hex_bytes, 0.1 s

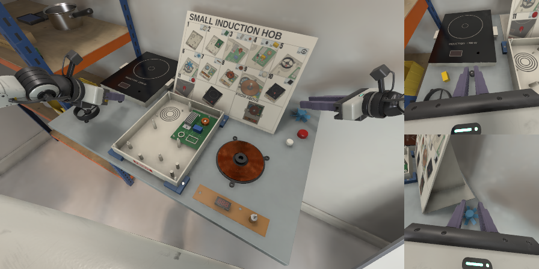R 367 422 468, -42 59 69, 86 1 51, 34. L -304 431 508, 24 70 67, 94 1 -35, 14. Base. Head 15 52. Camera 491, 0 79 61, 100 0 0

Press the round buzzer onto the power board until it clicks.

800800800800800800BB68119167D17857D988AFFF800800800800800
